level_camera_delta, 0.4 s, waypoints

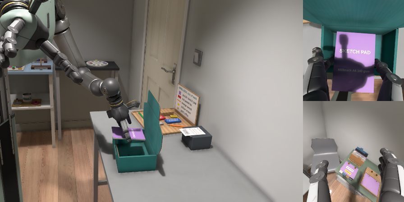R -184 136 483, 56 50 -66, -58 -34 -74, 126, tips 0 -75 145, 23 74 147, 0 74 147, -23 74 147. L -62 577 1113, 34 93 12, 21 5 -98, 94, tips 0 59 145, 23 -85 143, 0 -52 146, -23 -85 143. Base. Camera 695, 3 35 94, 100 -8 0

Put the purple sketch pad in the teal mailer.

R500500500500500500500i500500500m500500500r500500500 L521503470500501497485t500487501i500495497m500518500r500495497 B500500500
